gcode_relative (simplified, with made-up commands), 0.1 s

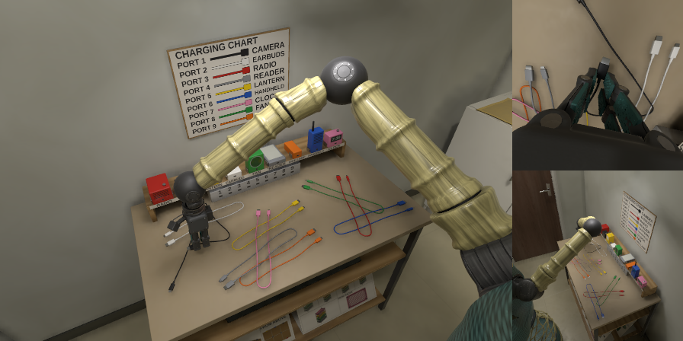R 805 -321 74, 4 4 -100, 58 -82 -1, 15. Base. Camera 477 211 852, 18 -74 -64, -98 -19 -5

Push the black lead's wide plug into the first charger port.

G91 G1 X-3.4 Y-17.6 Z-0.1 A0.1 B-0.1 C-9.1 S0.0
